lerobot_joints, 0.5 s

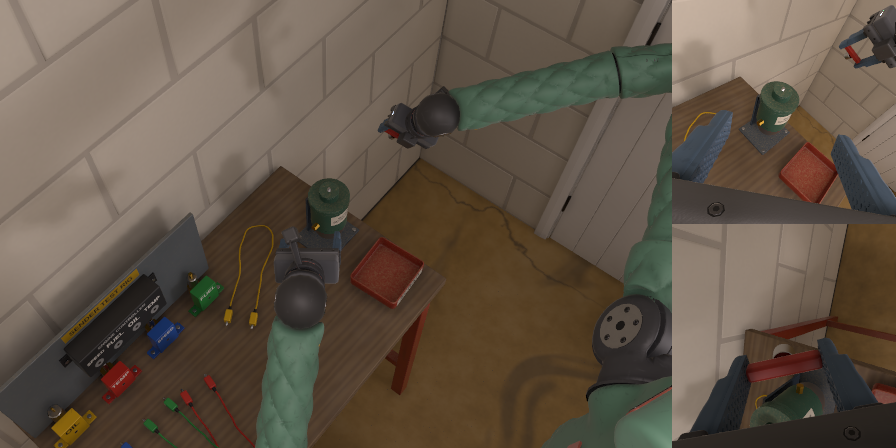R joints 34 104 -50 120 -120 56 -53, 594 -718 287, 45 -31 -84, -89 -3 -46, 55. L joints 55 4 -55 108 -126 66 9, 662 -337 403, 20 -84 -50, -96 -27 7, 83. Torso joints 795. Camera 425 311 1584, 15 -50 -85, -95 -30 1
{"right_j1.pos": 34.4, "right_j2.pos": 103.7, "right_j3.pos": -49.6, "right_j4.pos": 119.8, "right_j5.pos": -120.1, "right_j6.pos": 56.1, "right_j7.pos": -52.5, "right_grip.pos": 50, "left_j1.pos": 55.0, "left_j2.pos": 4.1, "left_j3.pos": -55.0, "left_j4.pos": 108.0, "left_j5.pos": -125.9, "left_j6.pos": 66.0, "left_j7.pos": 9.3, "left_grip.pos": 75, "t1.pos": 795.5}

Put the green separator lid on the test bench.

{"right_j1.pos": 33.8, "right_j2.pos": 108.4, "right_j3.pos": -54.1, "right_j4.pos": 121.0, "right_j5.pos": -125.9, "right_j6.pos": 45.6, "right_j7.pos": -57.1, "right_grip.pos": 41, "left_j1.pos": 57.8, "left_j2.pos": -4.3, "left_j3.pos": -61.7, "left_j4.pos": 92.8, "left_j5.pos": -126.0, "left_j6.pos": 64.2, "left_j7.pos": 2.6, "left_grip.pos": 68, "t1.pos": 795.9}
